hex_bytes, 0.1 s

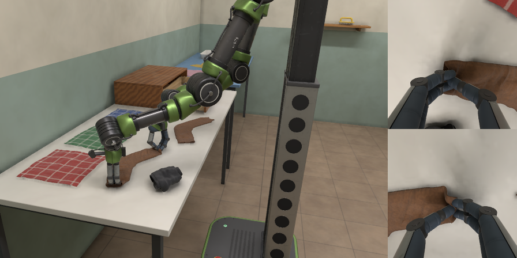R -142 626 1331, 0 100 0, 77 0 64, 0, tips 0 -4 140, 12 8 144, -12 8 144. L -269 625 1038, -1 100 0, -11 0 99, 0, tips 0 0 138, 12 -3 142, -12 -3 142. Base. Camera 642, 1 37 93, 100 -3 0

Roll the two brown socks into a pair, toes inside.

800800800800800800FFF8008008008008008008008008008048037FF800800800FFF8007E97F2800800800800800800800800800
